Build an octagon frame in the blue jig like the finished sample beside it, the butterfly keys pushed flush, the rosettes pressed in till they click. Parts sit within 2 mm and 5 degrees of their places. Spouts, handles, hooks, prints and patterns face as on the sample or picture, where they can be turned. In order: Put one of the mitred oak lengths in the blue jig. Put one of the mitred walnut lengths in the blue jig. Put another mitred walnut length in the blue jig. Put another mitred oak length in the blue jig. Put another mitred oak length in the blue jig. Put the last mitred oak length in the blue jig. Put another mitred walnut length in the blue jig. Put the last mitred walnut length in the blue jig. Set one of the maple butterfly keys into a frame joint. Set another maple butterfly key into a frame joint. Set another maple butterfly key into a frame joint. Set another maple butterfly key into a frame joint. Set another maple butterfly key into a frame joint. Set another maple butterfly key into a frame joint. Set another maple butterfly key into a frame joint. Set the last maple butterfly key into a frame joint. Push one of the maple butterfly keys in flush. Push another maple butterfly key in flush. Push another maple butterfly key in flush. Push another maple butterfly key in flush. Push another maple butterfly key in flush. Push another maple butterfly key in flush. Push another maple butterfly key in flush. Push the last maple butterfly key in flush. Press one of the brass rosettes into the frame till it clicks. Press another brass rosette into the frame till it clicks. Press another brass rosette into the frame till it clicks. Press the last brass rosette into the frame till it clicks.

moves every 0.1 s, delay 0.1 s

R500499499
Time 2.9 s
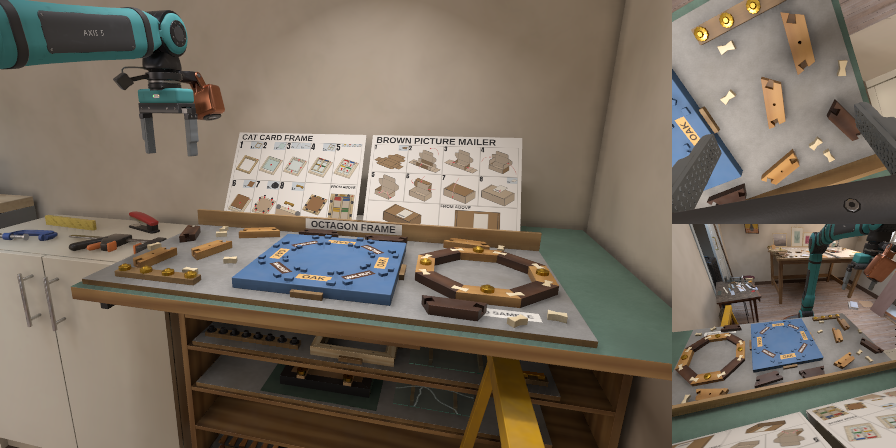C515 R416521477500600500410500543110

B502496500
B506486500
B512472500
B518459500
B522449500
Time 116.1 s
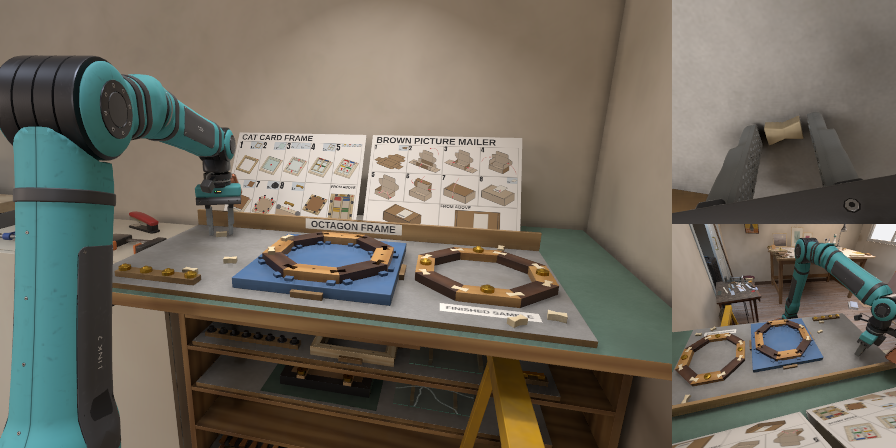C515 R428578519500600500402500480039

hold
hold
hold
R500496499
R501493498
R505486497
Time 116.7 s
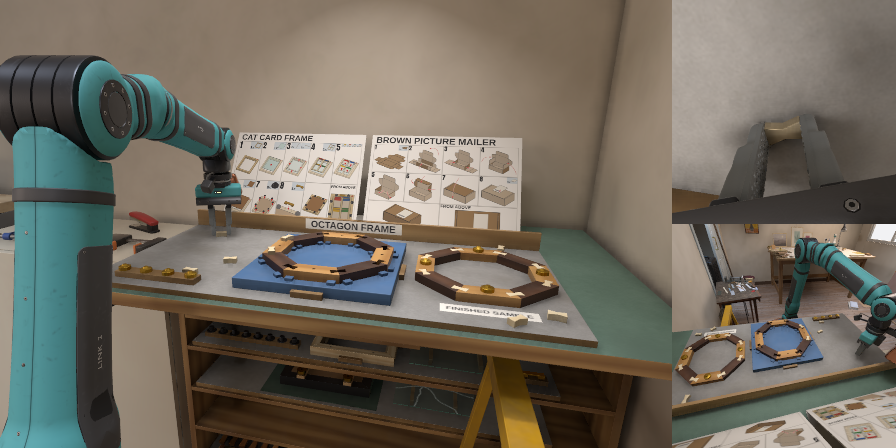C515 R428578520500600500402500480027

R513478493
R525470489
R537466483500501500500
R547467480
R552474478
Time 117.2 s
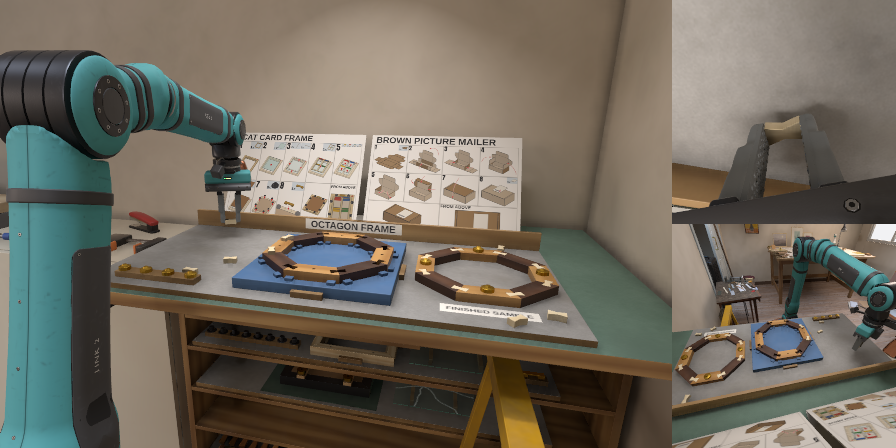C515 R438567516500600501402500481027

R554482477499501499500
R554491477499502499500
R554496477
R554499477
R554499476500501500500
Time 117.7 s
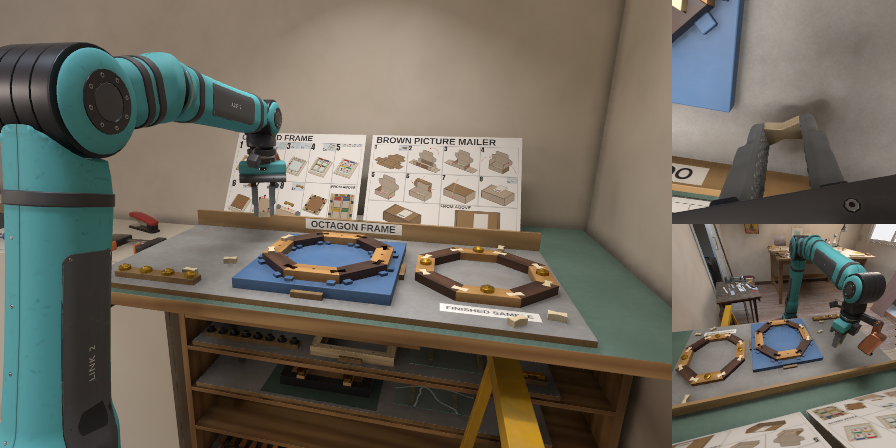C515 R461562507500600500402500483027

R554499476
R554500477500502499500
R554503477
R550507479
R543511482500501500500
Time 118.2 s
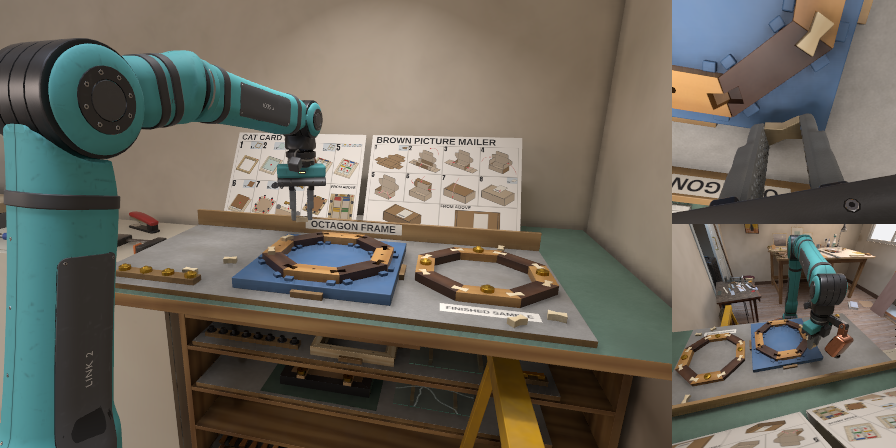C515 R486562497500600500401500485027

R530511487
R517508492
R507503496
hold
R500500499
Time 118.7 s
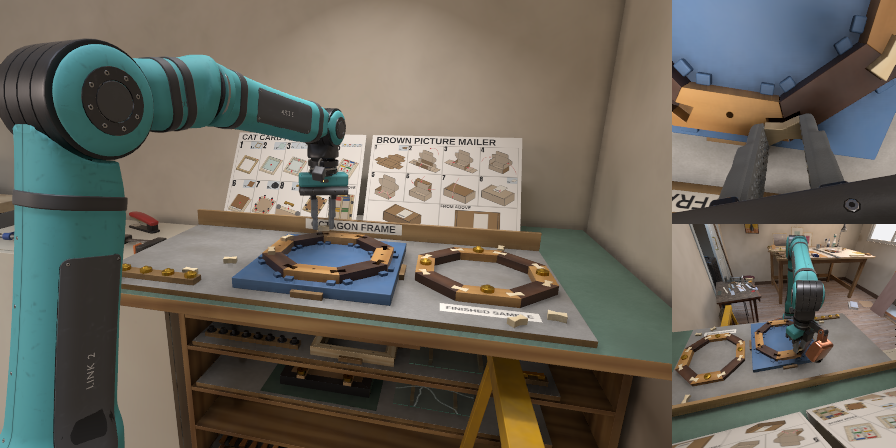C515 R496566493500600500401500485027

hold
R499499499
hold
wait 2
R498499500
hold
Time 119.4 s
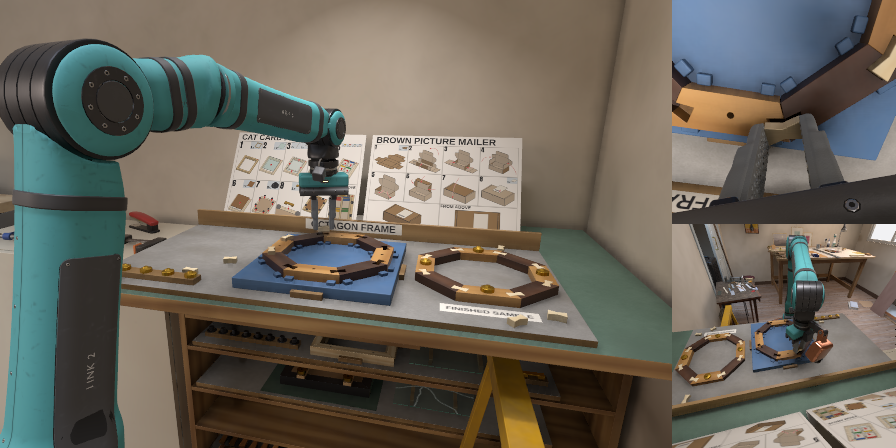C515 R496566493500600500401500485027

hold
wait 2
R500501499
R500502498
R500503498
R500503499
